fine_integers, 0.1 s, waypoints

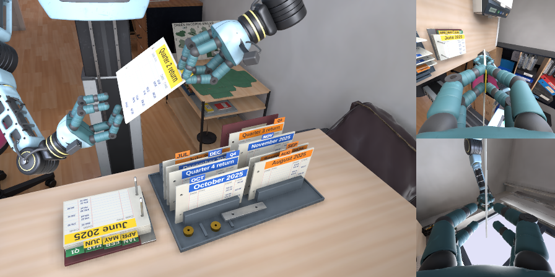R 493 26 1079, 2 81 59, 11 -58 80, 26, tips 19 -21 131, 19 21 131, -19 21 131, -19 -21 131. L 558 186 1188, -1 -83 -56, 12 -56 82, 0, tips 19 6 130, 19 -6 130, -19 -6 130, -19 5 130. Base. Camera 1111 73 1438, -77 23 -59, 25 97 6
49287,2606,107853,-989,-13833,-27149,2572,1879,-2122,13094,1857,2070,13098,-1857,2113,13083,-1857,-2110,13097,55798,18620,118815,21640,1270,-759,0,1880,573,12973,1857,-552,13034,-1857,-619,13016,-1857,516,13024,0,0,0

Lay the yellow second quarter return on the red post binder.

49366,2927,108231,-1019,-13865,-27161,1989,1879,-1622,13094,1857,1570,13098,-1857,1713,13083,-1857,-1610,13097,55837,18610,118850,21619,1282,-781,0,1881,-1652,11569,1857,2899,10306,-1857,2776,10409,-1857,-2872,10294,-3,-51,-6
